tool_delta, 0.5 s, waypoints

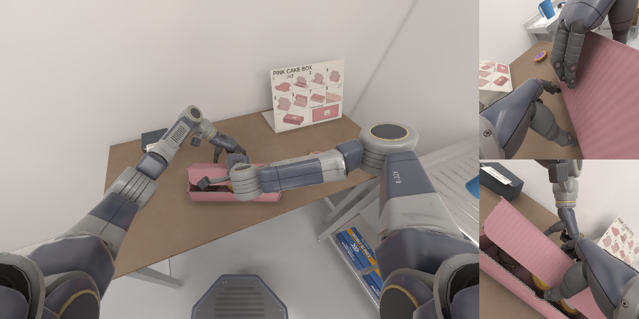R -22 525 362, -2 98 18, -15 -18 97, 86, tips 15 -2 125, 21 100 125, 4 98 125, -13 94 122, -28 93 108. L -41 571 462, 9 98 -17, -100 9 -3, 96, tips 15 12 123, 24 -99 126, 6 -106 125, -10 -40 67, -22 -39 60. Base. Head 0 50. Camera 629, 0 77 64, 100 0 0

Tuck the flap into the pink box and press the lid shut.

R508455452492500499492t500506501i500495501m500498500r501500500l500501500 L500500500500500500499t499500500i500493498m500500500r500500500l501500500 B500500500 E501500
